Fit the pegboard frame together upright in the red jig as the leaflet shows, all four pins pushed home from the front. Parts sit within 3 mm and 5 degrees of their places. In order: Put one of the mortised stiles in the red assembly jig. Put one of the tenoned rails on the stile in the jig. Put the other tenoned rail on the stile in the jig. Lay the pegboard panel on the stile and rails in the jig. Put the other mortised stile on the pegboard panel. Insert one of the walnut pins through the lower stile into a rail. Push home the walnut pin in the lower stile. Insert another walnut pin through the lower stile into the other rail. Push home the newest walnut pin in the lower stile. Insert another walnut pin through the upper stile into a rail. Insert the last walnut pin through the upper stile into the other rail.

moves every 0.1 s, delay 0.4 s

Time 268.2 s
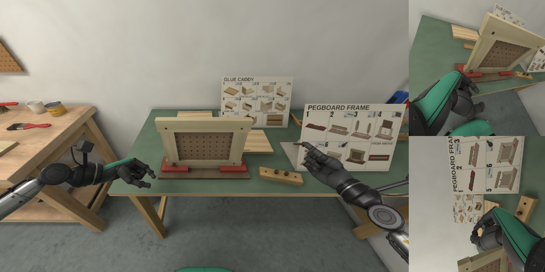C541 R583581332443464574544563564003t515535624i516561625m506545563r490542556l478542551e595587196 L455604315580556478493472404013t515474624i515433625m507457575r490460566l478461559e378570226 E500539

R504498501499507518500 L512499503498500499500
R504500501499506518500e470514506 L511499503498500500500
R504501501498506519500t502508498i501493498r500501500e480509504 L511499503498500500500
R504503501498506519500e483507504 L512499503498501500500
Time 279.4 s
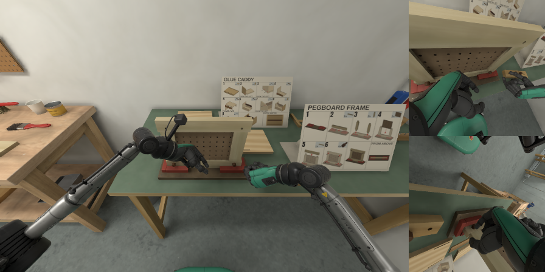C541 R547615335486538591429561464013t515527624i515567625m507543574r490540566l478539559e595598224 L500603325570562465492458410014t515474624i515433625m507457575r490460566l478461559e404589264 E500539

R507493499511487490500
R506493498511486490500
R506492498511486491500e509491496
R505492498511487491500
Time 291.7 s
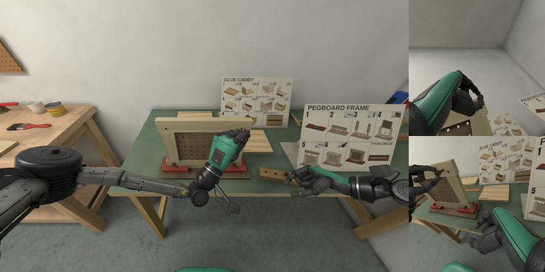C541 R568605308426566491496509599013t515527624i515567625m507543574r490540566l478539559e608579204 L531577334570505571500600494003t516467624i516442626m507455563r490457556l478458551e420565294 E500539

L498501506501500500500t500496499m500500504r500501503l501501503
L497501509502500500500
L497502509502500500500
L498502507
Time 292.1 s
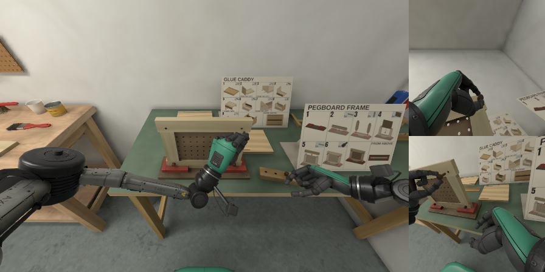C541 R568605308426566491496509599013t515527624i515567625m507543574r490540566l478539559e608579204 L531577334570505571500600494004t516468624i516442626m507455563r490458557l478458552e420565294 E500539

L499501503501500500500
Lm500501501r500500501
hold
hold
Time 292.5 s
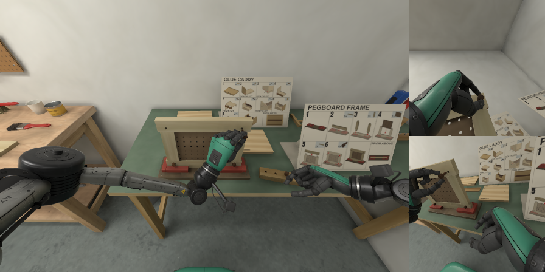C541 R568605308426566491496509599013t515527624i515567625m507543574r490540566l478539559e608579204 L530578337570503571500600496004t516468624i516442625m507455567r490458559l479459554e420565294 E500539

L501500501
L501500502
L501500504
L500500504
L500500504
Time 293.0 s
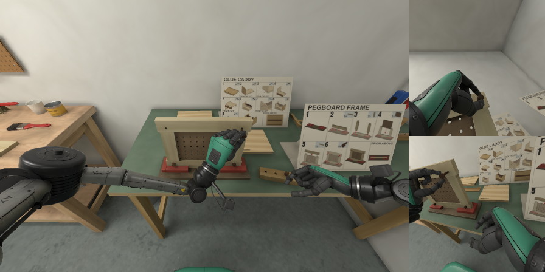C541 R568605308426566491496509599013t515527624i515567625m507543574r490540566l478539559e608579204 L530578338570502571500600497004t516468624i516442625m507456568r490458560l479459554e420565294 E500539

L500500504
L500499503
hold
hold
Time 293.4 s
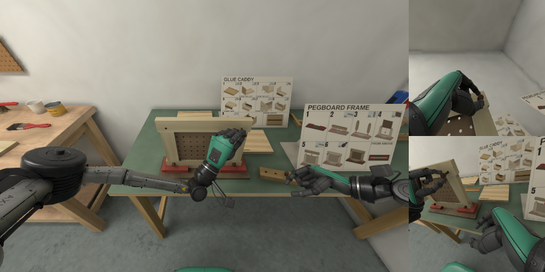C541 R568605308426566491496509599013t515527624i515567625m507543574r490540566l478539559e608579204 L530578339570502571500600497004t516468624i516442625m507456568r490458560l479459554e421565294 E500539

L500500500
L500500501
L500500504t499495499i501504499l500501501
L500500507
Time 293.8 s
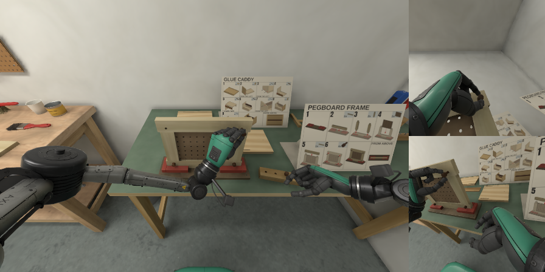C541 R568605308426566491496509599013t515527624i515567625m507543574r490540566l478539559e608579204 L530578340570502571500600497004t516468624i516442625m507456568r490458560l479459554e421565294 E500539

L500500510
L500500510
hold
L500499502
hold
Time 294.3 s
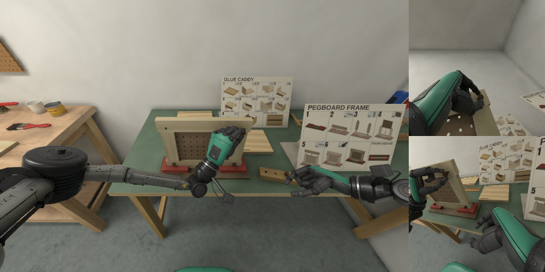C541 R568605308426566491496509599013t515527624i515567625m507543574r490540566l478539559e608579204 L530578343570502571500600497004t515468624i516442626m507456568r490458560l478460555e422565294 E500539

hold
Lt500497499i500504499
Lt500499500i500501500
Lt500501500i500499500
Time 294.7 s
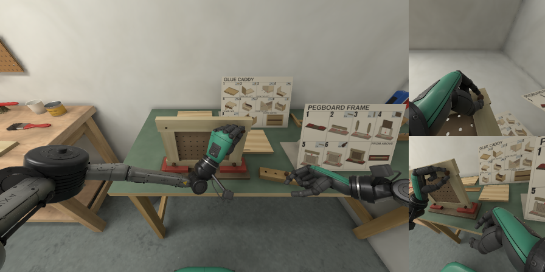C541 R568605308426566491496509599013t515527624i515567625m507543574r490540566l478539559e608579204 L530578344570502571500600497003t515468624i516442626m507456568r490458560l478460555e422565295 E500539

Lt500501500i500499500
Lt500502500i500498500
Lt500503500i500497500
Lt500505500i499493500m500500501r500500501l500500501
Lm500500502r500501503l500500502
Lt500501500r500502503
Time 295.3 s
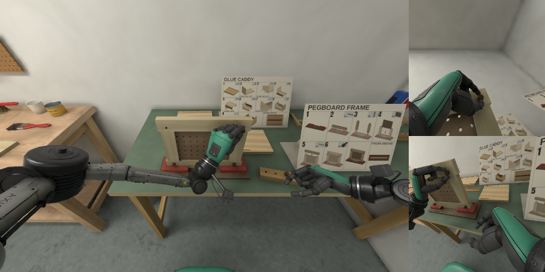C541 R568605308426566491496509599013t515527624i515567625m507543574r490540566l478539559e608579204 L530578344570502571500600497005t515469624i516440626m507456568r490458560l478460555e422565295 E500539

Lm500500502r500501503l500500502
Lm500500502r500500502
Lm500500502r500500502l500500502
Lm500500502l501500501
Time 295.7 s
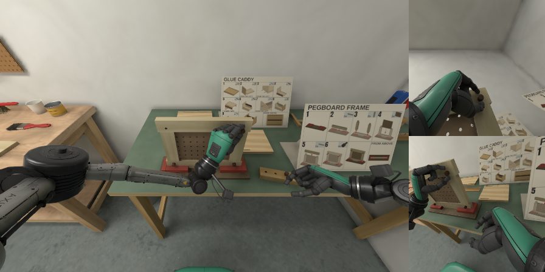C541 R568605308426566491496509599013t515527624i515567625m507543574r490540566l478539559e608579204 L530578344570502571500600497013t515474624i515434626m507456569r490459562l478460556e422565295 E500539

Lm499500502r500500501l501500501
Lm499500502
L499500499m500500502l500501501
L499500493
L500500486
L500501482e498501498
L500503483e499501499
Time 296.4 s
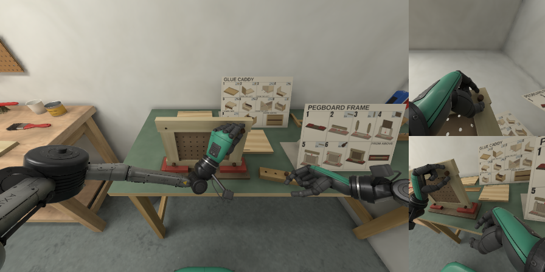C541 R568605308426566491496509599013t515527624i515567625m507543574r490540566l478539559e608579204 L530578344570502571500600497013t515473624i515433626m506457573r490460566l479461559e422565295 E500539

L500508489
L501514496
L501512503
L501509506
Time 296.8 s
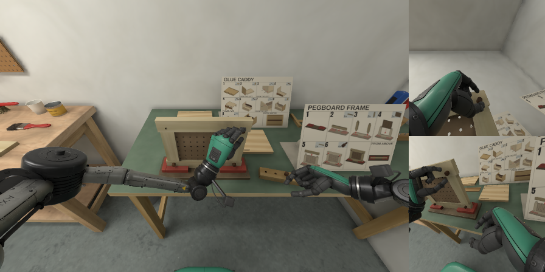C541 R568605308426566491496509599013t515527624i515567625m507543574r490540566l478539559e608579204 L530579338570502571500600497013t515473624i515433626m507457574r490460566l478461560e421565294 E500539

L500504507
L500501507
L500499508
L500499508
